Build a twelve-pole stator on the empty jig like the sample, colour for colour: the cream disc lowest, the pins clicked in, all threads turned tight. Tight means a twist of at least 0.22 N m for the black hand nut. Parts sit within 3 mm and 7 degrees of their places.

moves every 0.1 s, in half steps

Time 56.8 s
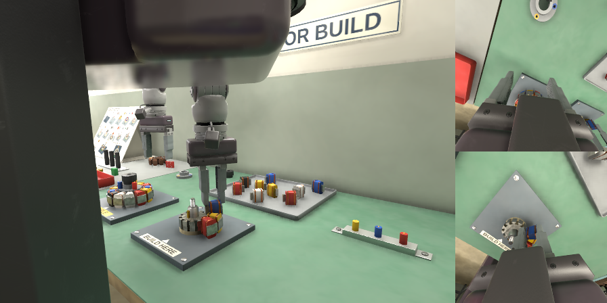C510 R487550382500600500596500526023e484424387 L440540458500600500591500460071e426436408

R500510498
R500510498
R500508500
R500508500
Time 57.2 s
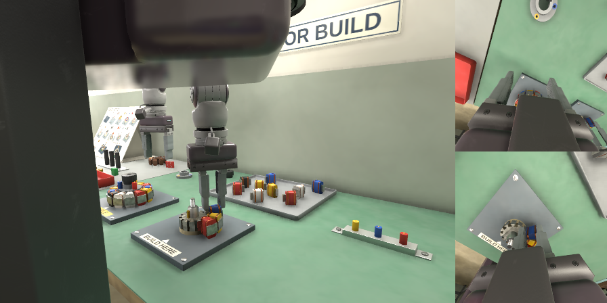C510 R487552382500600500596500526023e484426388 L440540458500600500591500460071e426436408

R500510500e500512512 Le500504500
R500508498
hold
hold
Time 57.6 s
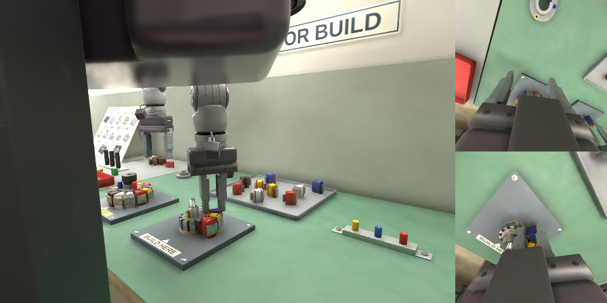C510 R487554382500600500596500526023e484428390 L440540458500600500591500460071e426436408

hold
R500498498500500502510
R500498500500500502508
hold
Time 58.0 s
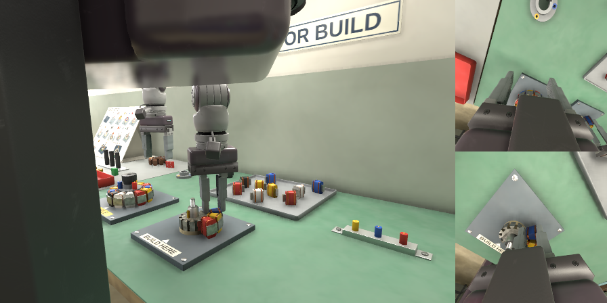C510 R487554382499600500596501526023e485428390 L440540458500600500591500460071e426436408

hold
hold
hold
R500492498
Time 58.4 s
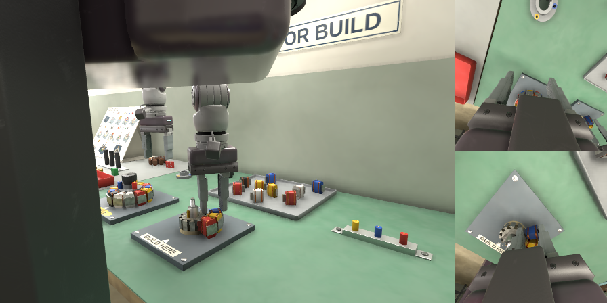C510 R487554382499600500596501526031e485428390 L440540458500600500591500460071e426436408

R500480498
R506472506500502500500
R520476522500506498500
R537484546500508498503
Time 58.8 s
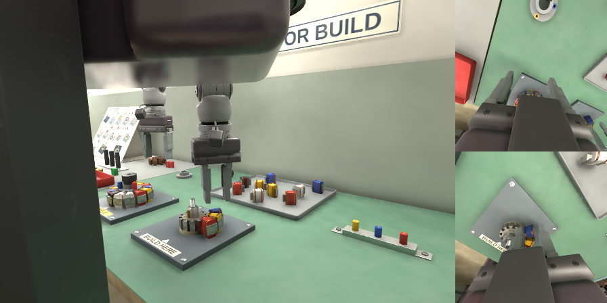C510 R489549386500600500597500524032e487423389 L439540458500600500591500460071e426436408

R555492569500502500500
R567498583500502500500
R575500591500514498500e570508509 Le500500500
R573502589500516498503
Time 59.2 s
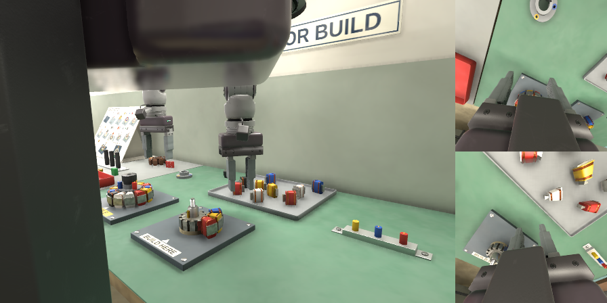C510 R504549404500600500598500517037e502423392 L440541458500600500591500460071e426436408

R565506583500502500500
R553512567500490500500
R534522540
R516522518
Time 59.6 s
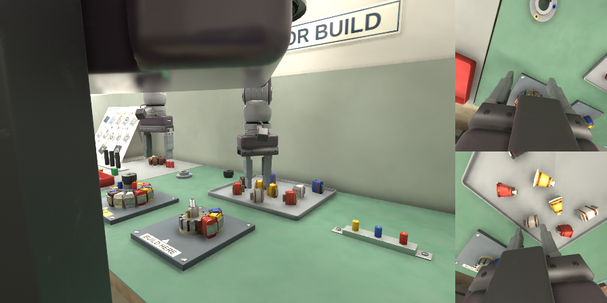C510 R514552416499600499598501521037e510428395 L440540458500600500591500460071e426436408

hold
hold
R498498498
hold
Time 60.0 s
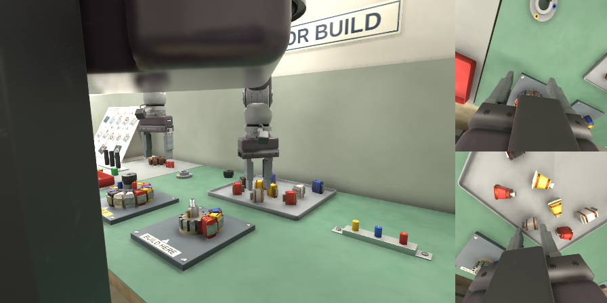C510 R514553416500600500598500521037e511430396 L440540458500600500591500460071e426436408

hold
R500500498
R500506498
R500508500
R500510500
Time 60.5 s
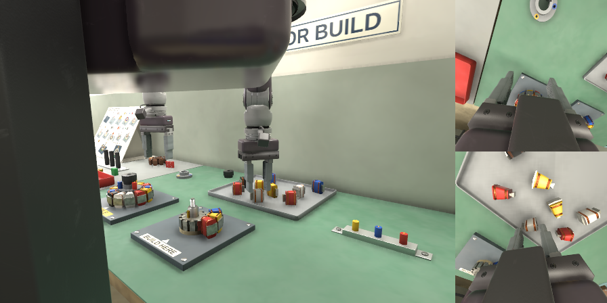C510 R514554416500600499598500521037e511431396 L440540458500600500591500460071e426436408

R498508500
hold
hold
R500498498
hold
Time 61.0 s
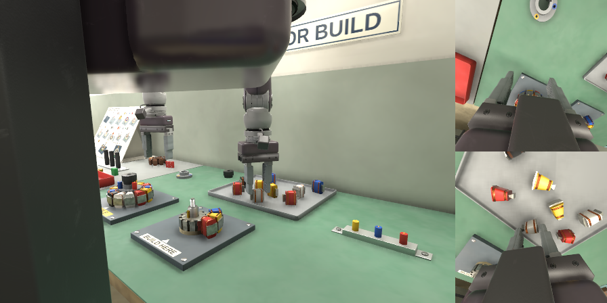C510 R514556417500600500598500521037e511432396 L440540458500600500591500460071e426436408

R500498498500500500477
hold
hold
hold
R498490496502502500500
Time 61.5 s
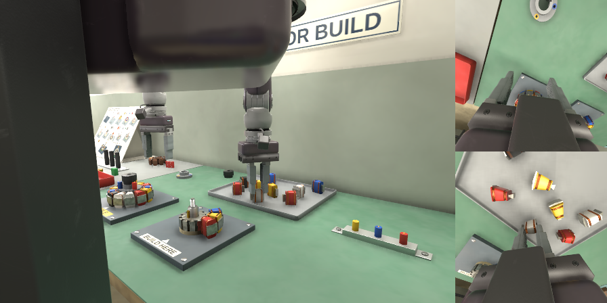C510 R514556417500600499598500521023e511432396 L440540458500600500591500460071e426436408

R494468492502508500500
R488452482500526500500
R478452470498560500500
R469458456498580500500
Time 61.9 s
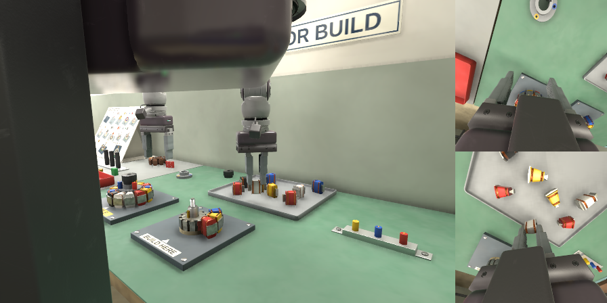C510 R512548413500600500600500498023e509424394 L440540458500600500591500460071e426436408

R459466444500578500500
R451474429500556500500
R441480415500516500500
R435486407
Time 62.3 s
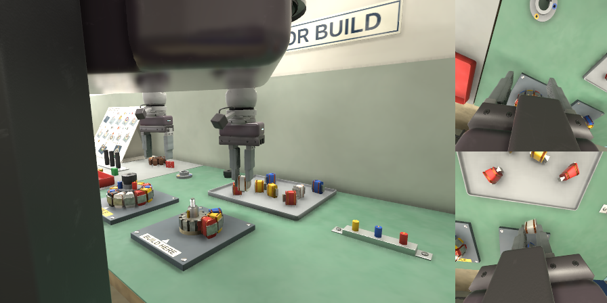C510 R501542399500600501592500461023e501416389 L440540458500600500591500460071e426436408

R443494415498514500500e444492485
R451498429498540502500e450500493 Le500504502
R457500440500562502500
R463500444500574502500
